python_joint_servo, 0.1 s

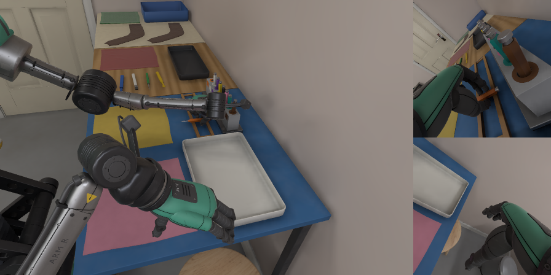R joints 41 39 -20 122 34 -99 35, 516 -210 930, 0 0 -100, 100 0 0, 96, tips 15 -12 123, 21 106 124, 4 106 125, -13 107 122, -28 104 102. L joints 63 -1 -24 43 -34 -112 99, 617 278 802, -8 29 -95, 9 -95 -30, 15, tips 15 -32 125, 24 -61 126, 7 -63 125, -10 -40 66, -21 -39 59. Torso joints 206. Base. Camera 478 -461 1349, 16 75 -64, 98 -17 5
right.servo_j([0.721, 0.685, -0.350, 2.134, 0.602, -1.724, 0.606])
right.gripper.move(0.096)
right.move_thumb(0.015, -0.012, 0.123)
right.move_index(0.021, 0.106, 0.124)
right.move_middle(0.004, 0.106, 0.125)
right.move_ring(-0.013, 0.107, 0.122)
right.move_little(-0.028, 0.104, 0.102)
left.servo_j([1.099, -0.013, -0.419, 0.744, -0.593, -1.956, 1.732])
left.gripper.move(0.015)
left.move_thumb(0.015, -0.032, 0.125)
left.move_index(0.024, -0.061, 0.126)
left.move_middle(0.007, -0.063, 0.125)
left.move_ring(-0.010, -0.040, 0.066)
left.move_little(-0.021, -0.039, 0.059)
torso.move(0.206)
base.move(0.000, 0.000, 0.000)

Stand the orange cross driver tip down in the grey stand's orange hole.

left.gripper.move(0.000)
left.move_thumb(0.015, -0.038, 0.125)
left.move_index(0.024, -0.054, 0.126)
left.move_middle(0.007, -0.058, 0.125)
left.move_little(-0.021, -0.040, 0.059)
